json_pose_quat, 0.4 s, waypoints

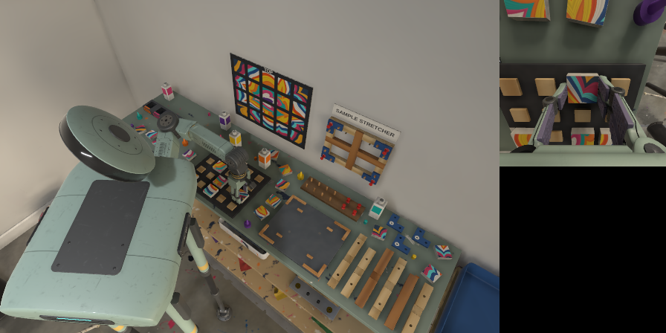R 391 -280 34, 0 0 -100, -81 59 0, 49. Base. Camera -377 -422 1162, 63 8 -77, 7 -100 -4
{"arm": {"position": [0.391, -0.280, 0.034], "rotation": [0.002, -0.455, 0.890, 0.000], "gripper": 0.049}, "base": [0.000, 0.000, 0.000]}

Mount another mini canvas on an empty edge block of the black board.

{"arm": {"position": [0.391, -0.280, 0.033], "rotation": [0.002, -0.459, 0.888, -0.001], "gripper": 0.064}}
